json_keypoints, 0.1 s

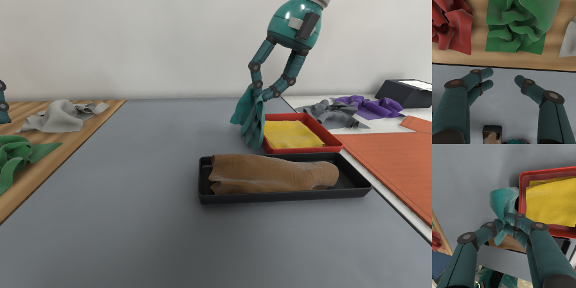R 527 -101 133, -2 31 -95, 5 -95 -31, 0, tips 0 -10 146, 12 8 147, -12 5 147. L 402 367 126, -1 0 -100, 100 6 -1, 36, tips 0 27 145, 12 -26 147, -12 -26 146. Base. Head 0 38. Camera 195 0 248, 79 0 -62, 0 -100 0
{"right": {"points": [529.5, -138.0, 247.1, 526.3, -91.8, 136.0, 527.3, -110.8, 129.8], "thumb": [0.0, -9.8, 145.8], "index": [11.5, 7.6, 146.9], "middle": [-11.5, 5.3, 147.1]}, "left": {"points": [403.0, 367.1, 245.6, 430.5, 369.0, 125.4, 374.3, 365.5, 125.7], "thumb": [0.0, 27.1, 145.3], "index": [11.5, -26.3, 146.9], "middle": [-11.5, -26.3, 146.3]}, "base": [0.0, 0.0, 0.000], "head": [0.001, 0.663]}

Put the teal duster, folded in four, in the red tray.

{"right": {"points": [530.4, -152.8, 243.5, 526.2, -104.7, 133.2, 527.2, -123.6, 126.7], "thumb": [0.0, 6.5, 138.0], "index": [11.5, -5.1, 141.1], "middle": [-11.5, -7.9, 141.0]}, "left": {"points": [403.0, 366.9, 245.6, 430.8, 368.9, 125.4, 373.8, 365.3, 125.7], "thumb": [0.0, 27.7, 145.8], "index": [11.5, -26.4, 146.8], "middle": [-11.5, -26.7, 146.4]}, "base": [-0.1, 0.1, 0.000]}
